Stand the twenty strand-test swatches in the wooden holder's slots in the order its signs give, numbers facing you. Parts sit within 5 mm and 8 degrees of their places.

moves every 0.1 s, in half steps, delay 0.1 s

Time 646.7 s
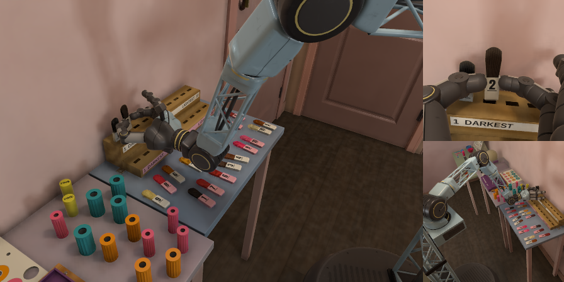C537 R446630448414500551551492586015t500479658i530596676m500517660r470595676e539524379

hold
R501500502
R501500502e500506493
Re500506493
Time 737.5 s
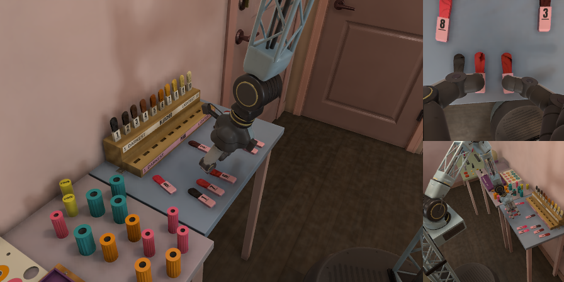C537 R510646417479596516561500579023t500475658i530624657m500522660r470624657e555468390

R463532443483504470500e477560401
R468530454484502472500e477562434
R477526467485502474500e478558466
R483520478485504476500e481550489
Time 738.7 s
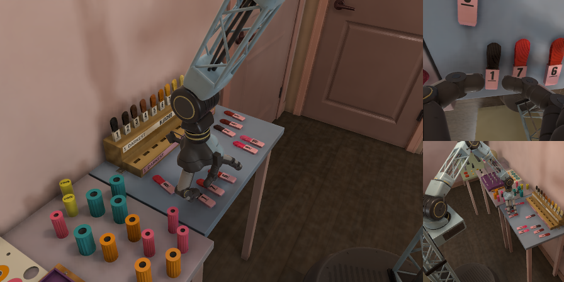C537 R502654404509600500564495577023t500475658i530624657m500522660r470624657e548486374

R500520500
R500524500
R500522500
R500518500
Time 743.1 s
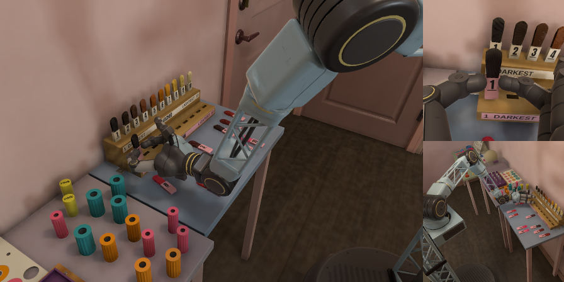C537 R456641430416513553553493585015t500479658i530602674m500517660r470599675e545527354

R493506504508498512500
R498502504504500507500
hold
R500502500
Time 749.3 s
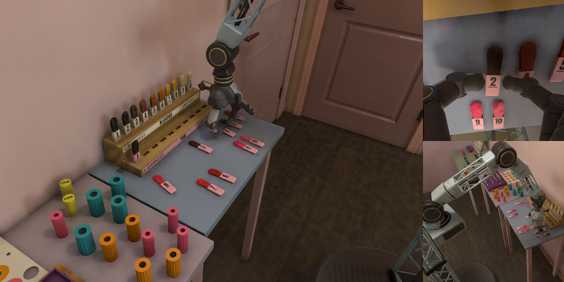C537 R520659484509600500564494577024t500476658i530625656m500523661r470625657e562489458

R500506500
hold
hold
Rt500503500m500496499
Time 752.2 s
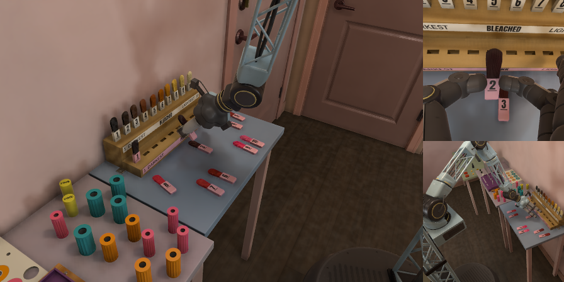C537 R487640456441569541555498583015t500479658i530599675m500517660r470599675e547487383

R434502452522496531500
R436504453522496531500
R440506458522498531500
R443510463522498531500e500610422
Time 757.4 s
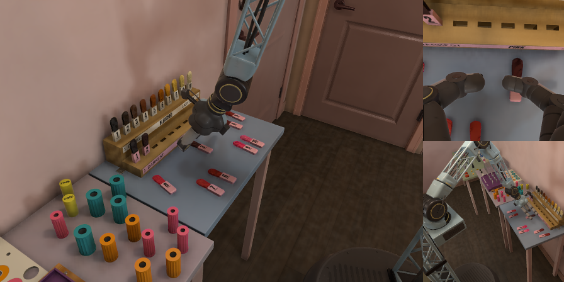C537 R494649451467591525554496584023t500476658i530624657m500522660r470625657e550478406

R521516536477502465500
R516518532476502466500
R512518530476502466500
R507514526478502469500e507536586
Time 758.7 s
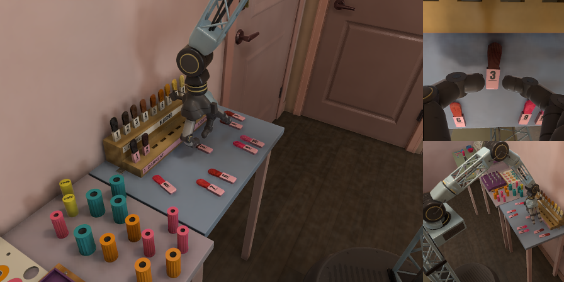C537 R499654460508600499555496584023t500476658i530624657m500522660r470625657e552488437

R500526500
R498524501
R500520500
R500514500
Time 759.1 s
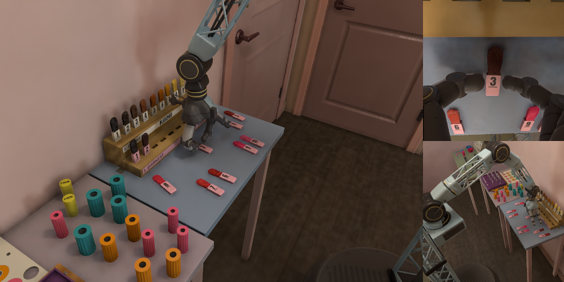C537 R499660460508600499555496584023t500476658i530624657m500522660r470625657e551493438

hold
hold
hold
Rt500503500m500496500
R500500500502500499500t500505500m500495500
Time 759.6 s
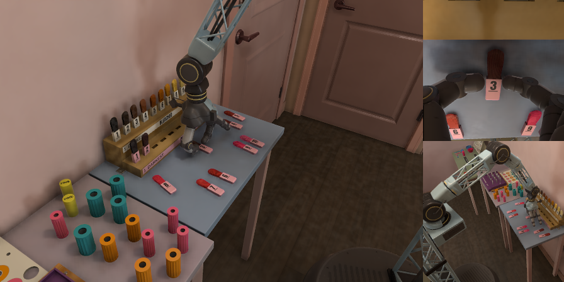C537 R499661460508600499555496584022t500476658i530624657m500522660r470625657e551493438

R500500500503500498500m500495500
Rt500504500m500495500
R500500500503500498500t500499499m500497498
R500498500503500498500t500501499i500497503m500494497r500497502
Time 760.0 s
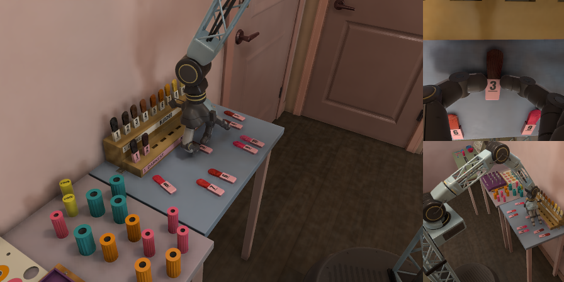C537 R499661460510600501555494583016t500479658i530624657m500518661r470625657e550493435

R502498499503500498500t500501498i500493506r500494505
R500496500503500498500t500503499i500493506m500495498r500493506
R500496500504500500500t500504498i500493505m500494497r500492506
R500494500504498502500t500505498i500492506m500493497r500492506
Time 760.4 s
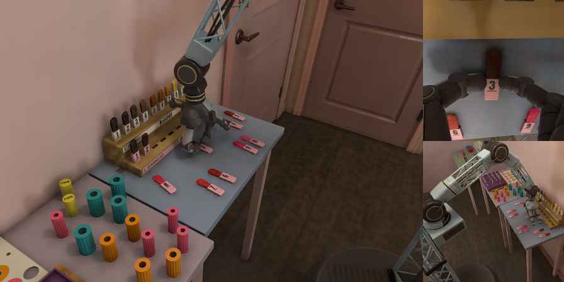C537 R499660460511599504555491583015t500478658i530617663m500517660r470617663e549493432

R501488497505498508500i500492506r500492506
R501482497509498518500i500492505m500492497r500492505
R499478491513498527500t500505497i500492505r500492505
R494474487516496532500i500493504r500492505
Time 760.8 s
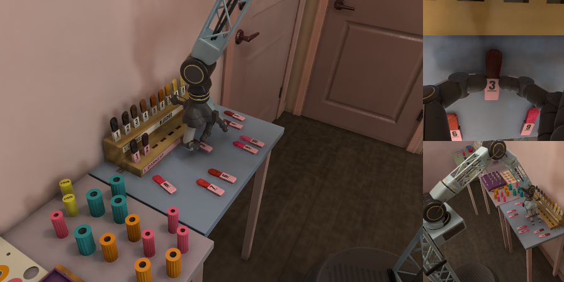C537 R499657459498599510554492584015t500479658i530607670m500517660r470607670e550486428

R489470486519496533500i500492504r500492505
R483466485519496533500
R476464482520496535500i500494503m500492496r500496502
R474464481522496534500i500494503
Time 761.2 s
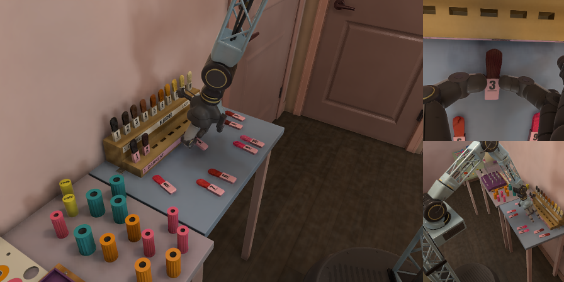C537 R495650456473594523553495584015t500479658i530599674m500517661r470600675e551478413

R468466480522496534500
R462470482520496535500r500498501
R461474487520496535500e486532397
R461480487522496534500e484548394
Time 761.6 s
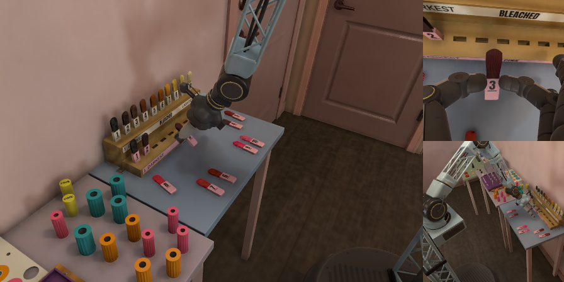C537 R487643454451580534552496585015t500479658i530595676m500517661r470598675e549480393

R459486484522498534500e484560401
R458490487523498535500e483572411
R457496489523498535500e483584418
R456502488523498535500e485592424
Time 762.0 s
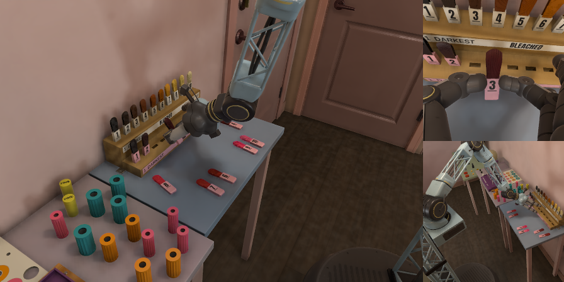C537 R477640451433560544551495586015t500479658i530595676m500517661r470597676e545493375

R459506488523498535500e487602432
R465510489523498535500
R469512492523498535500
R472512494523498535500
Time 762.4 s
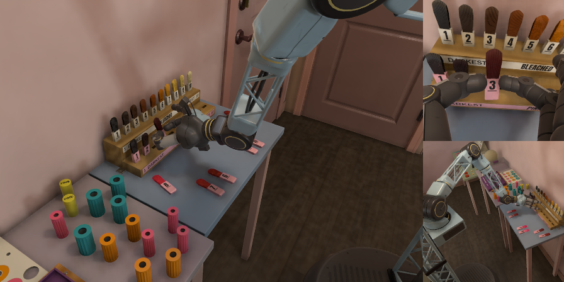C537 R469640449420534550551494586015t500479658i530595676m500517661r470597676e543514364

R480512499521498532500
R487512501518498529500e500598478
R492510503514500522500
R496510500510500515500
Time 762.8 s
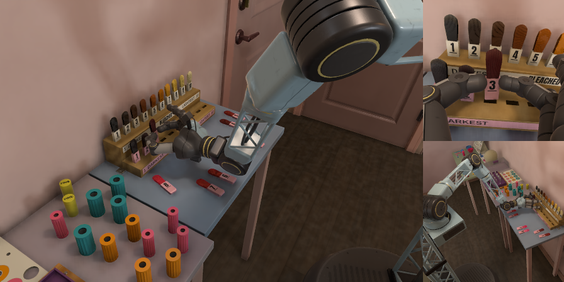C537 R466641449415510552551493586015t500479658i530595676m500517661r470597676e543532359

hold
hold
hold
hold
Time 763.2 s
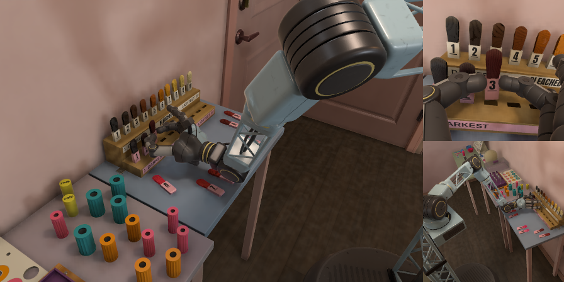C537 R465642449415507552551493586015t500479658i530595676m500517661r470597676e543536359

hold
R500506500501506502500
R500512500501510502500
R500518500500508500500
R501516502
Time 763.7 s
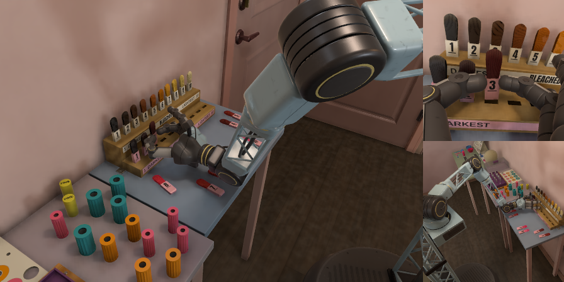C537 R465643449417506555554493584015t500479658i530595676m500517661r470597676e543537359

R501512502
R500510500502500499500
R500508500
R500506500
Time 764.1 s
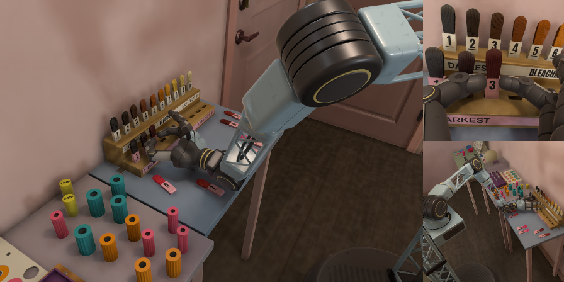C537 R466646449417506556556492583015t500479658i530595676m500517661r470597676e543540360

R501504502
hold
hold
R500500500
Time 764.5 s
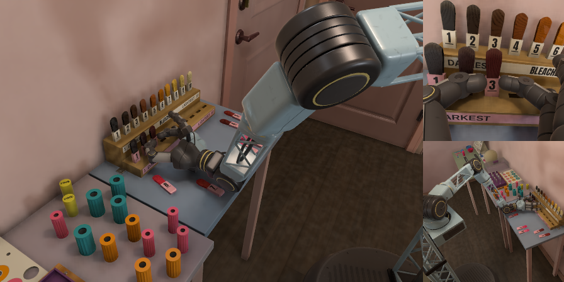C537 R466647449417506556556492583015t500479658i530595676m500517661r470597676e543540360

Rt500504498m500494497
R502500499t500501499m500498499
R503500501500498500500t500499500m500501500
hold
Rt500498500m500502500
Rm500502500
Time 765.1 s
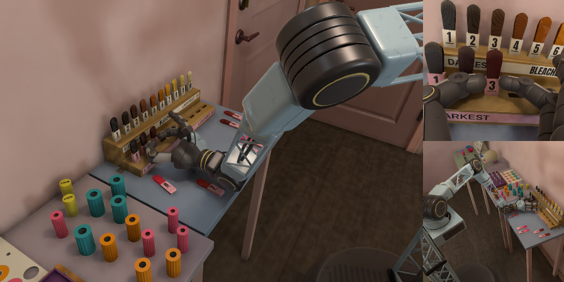C537 R466647449417506555555492583016t500478658i530595676m500518661r470597676e543540360

Rt500496500m500504500
Rt500497500
Rt500498500
R503498498499500498500
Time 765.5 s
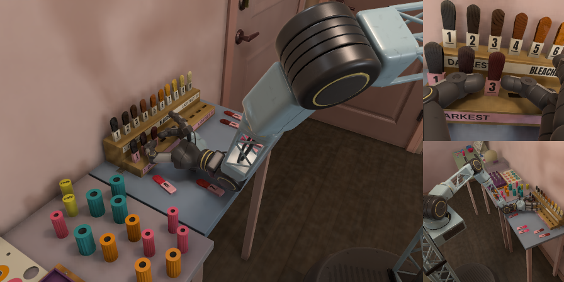C537 R466647449417506555555492583023t500475658i530595676m500521661r470597676e543540360

R507498496498500497500
R513494494495500492500i500502499r500502499
R520492494489500483500i500516492r500514492
R532486498483500478500t500501500i500520488r500520487e502418496
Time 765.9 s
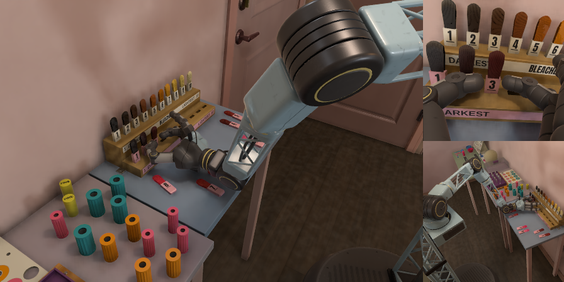C537 R468646448417512555554491584024t500475658i530596676m500522661r470598675e543533359

R544484505479502471500i500520486r500520486e503402508
R553484516478502466500i500511491r500514489e501390531
R558486527478502466500i500510492r500509493e499388550
R567492538478500466500e501394568
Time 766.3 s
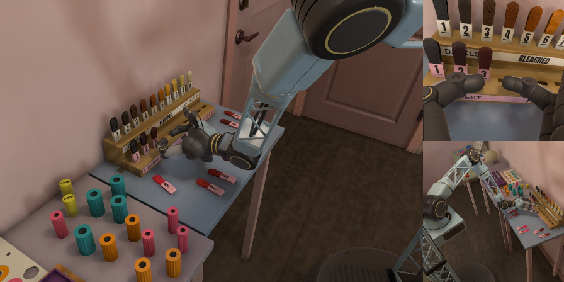C537 R478644450423536552553492584023t500475658i530614666m500522661r470620660e543512364

R571494547477500465500i500506495r500503498e503400586
R574498552476502466500i500505496r500501499e507404600
R573500555476502466500i500505496e512410611
R572504556477500465500m500500499
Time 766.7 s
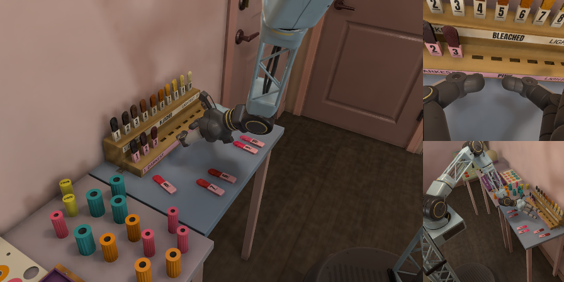C537 R493644459435562545553494585023t500476658i530619662m500522661r470624658e545493384

R568506558477500465500i500505496r500503497
R560508556479502468500e524440618
R552510552481502470500e526456611
R545512547482500471500r500505496e530462614
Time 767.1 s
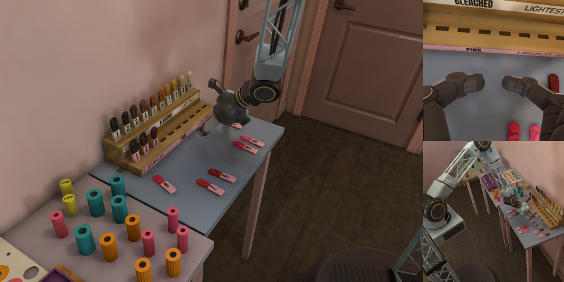C537 R507646470452581535552494585023t500476658i530624658m500522660r470621660e549480407

R540512548484500475500
R535512547485500476500r500502498
R533512543484502479500
R529510541484502479500
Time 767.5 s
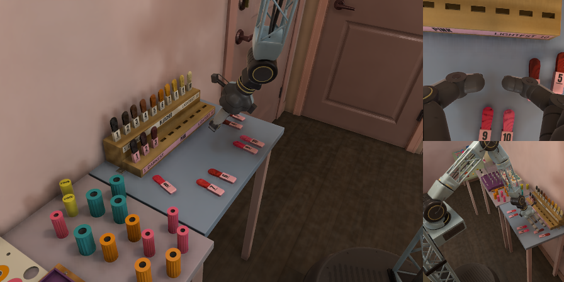C537 R516649479468591525551495586023t500476658i530625657m500522660r470625657e557475431

R526510540487500480500
R523510540487500480500
R519512537487500480500
R518510539486502478500
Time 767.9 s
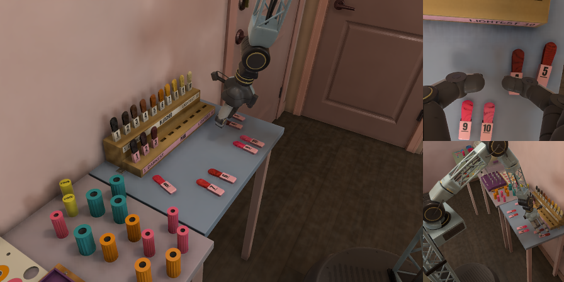C537 R522651487482597516551495586023t500476658i530625657m500522660r470624657e567475454

R515510535483502478500e549528595
R514512529482502476500e538538581
R511512524481500474500
R506508517487500480500
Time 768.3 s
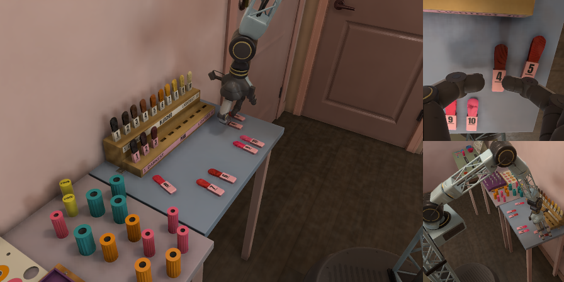C537 R525653494500600505552496586023t500476658i530625657m500522660r470624657e575482472

R503504508491500487500
hold
hold
hold
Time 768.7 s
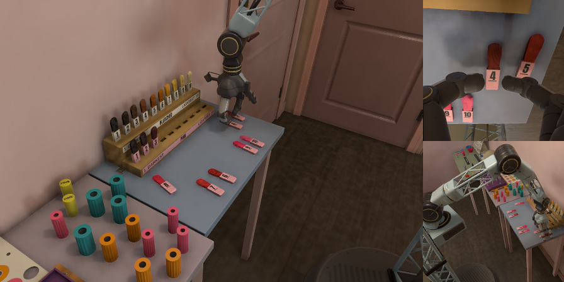C537 R526654495508600499551496586023t500476658i530625657m500522660r470624657e576485474

hold
R502510499
R502520499500502500500
R500526500
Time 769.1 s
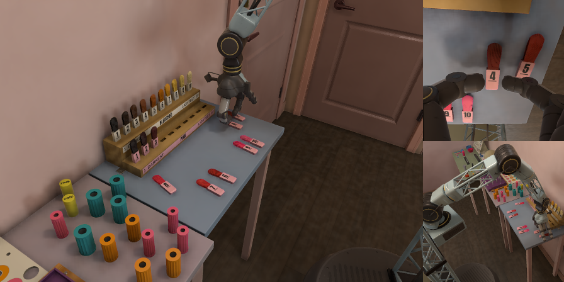C537 R526656495508600499551496586023t500476658i530625657m500522660r470624657e575487474

R498524501
R500520500
R500512500
R500506500
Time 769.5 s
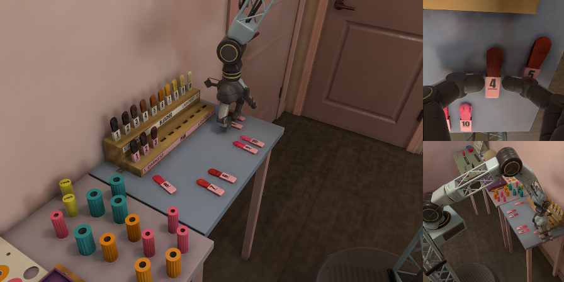C537 R526660495508600499552496585023t500476658i530625657m500522660r470624657e574490475

hold
R501500497
hold
hold
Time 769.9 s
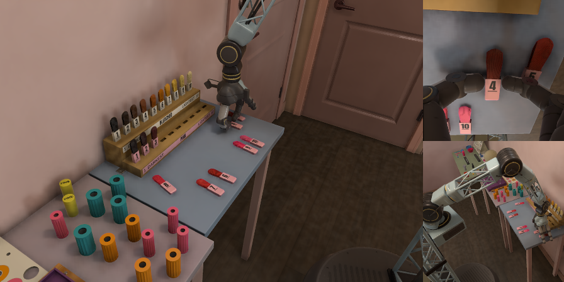C537 R526661495508600499552496585023t500476658i530625657m500522660r470624657e574490475

R500500500
Rt500503500m500497500
R500500500502500499500t500505500m500495500
hold
R499498498503500498500t500504500m500495500
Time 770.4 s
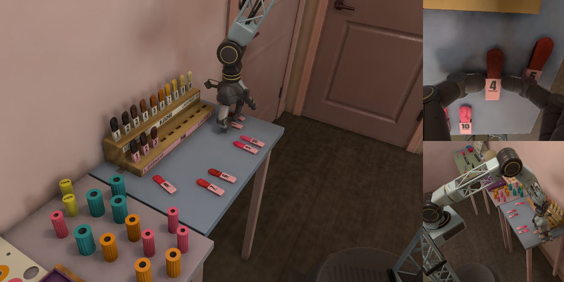C537 R526661495508600500552496585017t500478658i530625657m500519660r470624657e573490474

Rt500500499i500499501m500498499
R500500500503498498500t500501498i500496503m500496497r500495504
R501500502503498498500i500494505r500493506
R500498500503500498500t500503499i500493506m500495498r500492506
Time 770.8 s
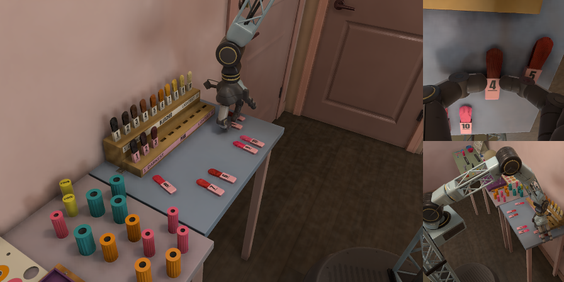C537 R526661495509600502551494586015t500479657i530623658m500518660r470623658e572490472

R499496498503500498500t500504499i500492506m500494498r500492506
R499494498503500501500i500492506r500492506
R501490497504500507500t500505498i500492506m500492497r500492505
R502486496508498512500i500492505r500492505
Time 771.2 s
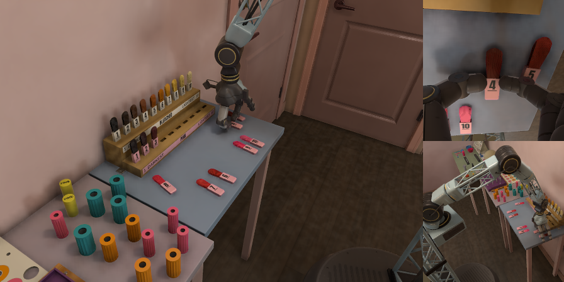C537 R526660495510599504551491585015t500479658i530614665m500517660r470614666e570489470

R495480489511498521500i500492505r500492505
R487478480516498528500i500493504r500492505
R482472476518496531500i500492504r500492505
R475470469517496530500r500493504
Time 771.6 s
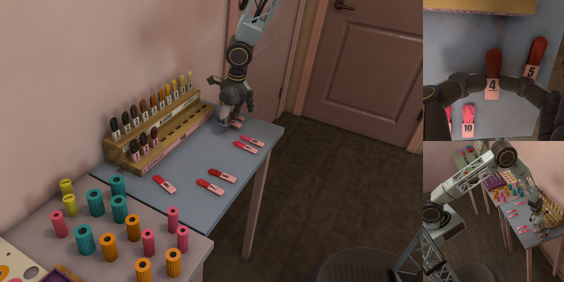C537 R524656493493599514551492585015t500479658i530604672m500517660r470603673e567479457

R471472466515498526500i500494503
R465472463515498526500i500494502
R461472461516498528500e456494388
R454470458517498530500e462500393
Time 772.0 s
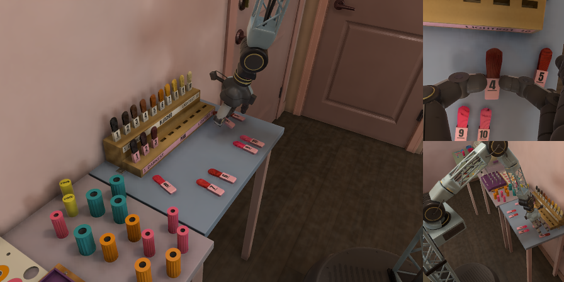C537 R518650487475594522551493586015t500479658i530597675m500517660r470597676e560475441

R446470456519496530500e463510391
R439472453522496534500
R434478452520498535500
R432484453520498535500
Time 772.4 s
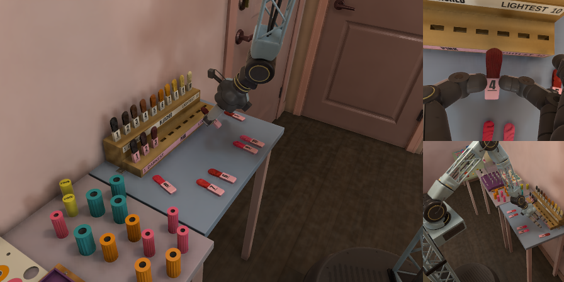C537 R505643476451580534550494586015t500479658i530594676m500517660r470597676e551479413

R431488456522498534500
R433494455523498535500e467572400
R432500453521498536500e468584406
R434504457521498536500e472590420
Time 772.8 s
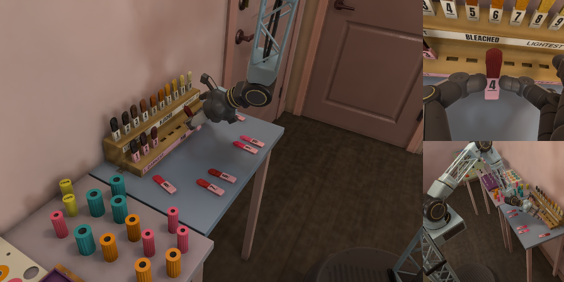C537 R491640468435563543550494586015t500479658i530594676m500517660r470597676e546488398

R436508460523498535500e477594427
R445512466522498534500e481598441
R452512474520498535500e484604453
R462512482520498535500
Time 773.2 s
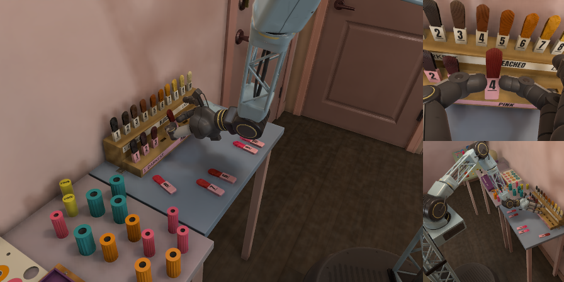C537 R476640460420534550551493586015t500479658i530594676m500517660r470597676e540511381

R475514490519498533500
R485514495516498528500
R493510500512500519500
R497506502506500510500
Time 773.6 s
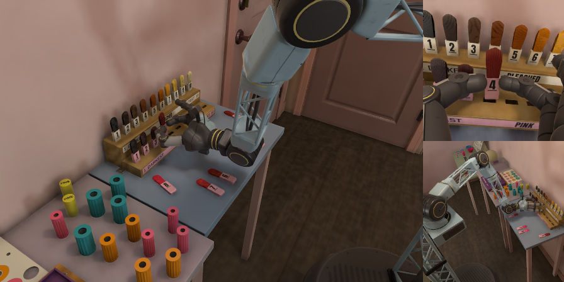C537 R471641458415510551551493586015t500479658i530594676m500517660r470597676e539528378

hold
R501504502
hold
hold
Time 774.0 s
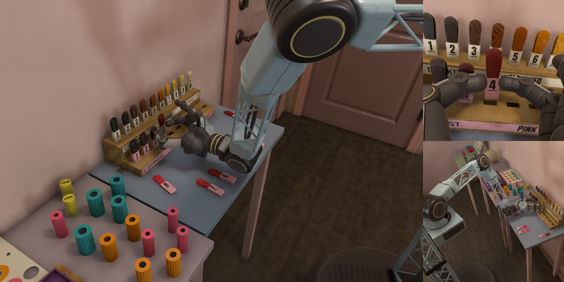C537 R471641458415507552551493586015t500479658i530594676m500517660r470597676e539530378

R499508498501504502500
R497516499501508502500
R499518498
R500516500
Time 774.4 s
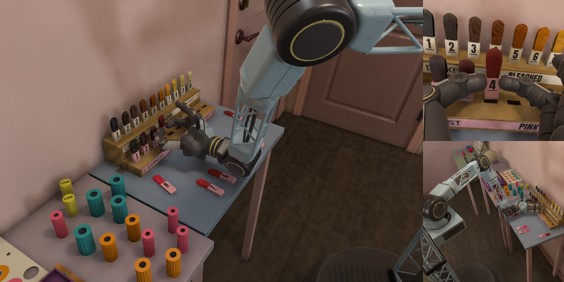C537 R471643458416506554554493584015t500479658i530594676m500517660r470597676e539531378

R501514502
R501512502502500499500
R502508499e501510494
R500506500e502510492
